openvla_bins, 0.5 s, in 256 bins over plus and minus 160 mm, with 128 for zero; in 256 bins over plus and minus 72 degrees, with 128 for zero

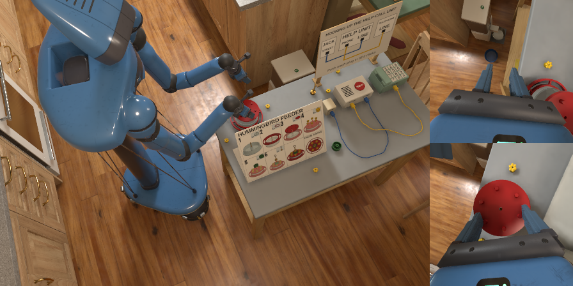R 147 -159 1812, 33 5 94, 78 54 -31, 85. L 162 -339 1902, 49 19 85, 40 82 -41, 38. Base. Camera 1690, -7 -42 -91

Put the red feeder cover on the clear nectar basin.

129 130 132 128 128 128 205 128 128 128 128 128 128 103 128 128 128
